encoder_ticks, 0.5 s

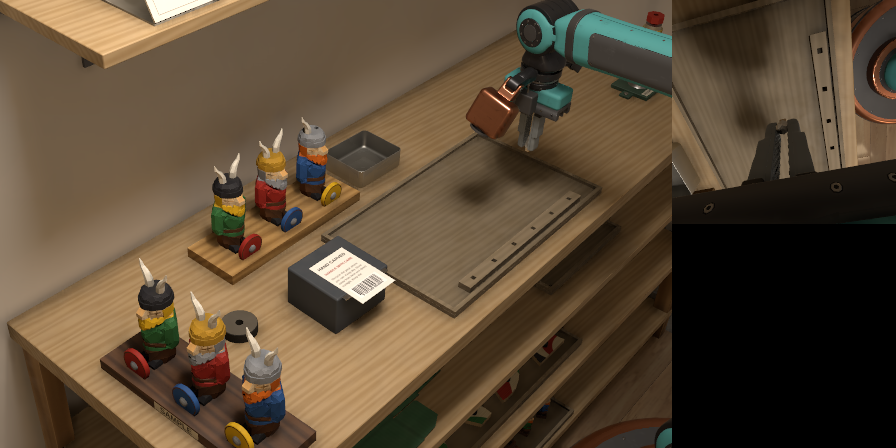R joints 6 -10 107 0 83 -101, 552 -51 144, 0 -1 -100, -99 -10 0, 10. Base. Camera -241 1190 1043, 57 -55 -61, -68 -73 3
2113,1935,3268,2043,2988,893,10,0,0,2048

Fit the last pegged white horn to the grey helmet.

1960,2082,3042,2047,3067,1044,0,0,0,2048
